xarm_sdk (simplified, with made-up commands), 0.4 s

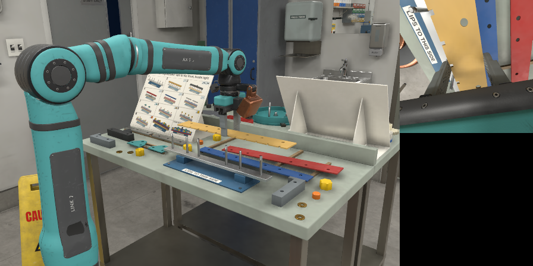R 576 -205 137, 0 -2 -100, 97 -26 0, 57. Base. Camera -461 -635 477, 85 44 -30, 46 -89 -3
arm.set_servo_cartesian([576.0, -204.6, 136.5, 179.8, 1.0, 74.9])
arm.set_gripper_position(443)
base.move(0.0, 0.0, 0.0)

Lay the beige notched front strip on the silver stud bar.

arm.set_servo_cartesian([514.2, -156.7, 123.8, 180.2, 0.3, 74.9])
arm.set_gripper_position(366)
base.move(-0.1, -0.1, 0.0)
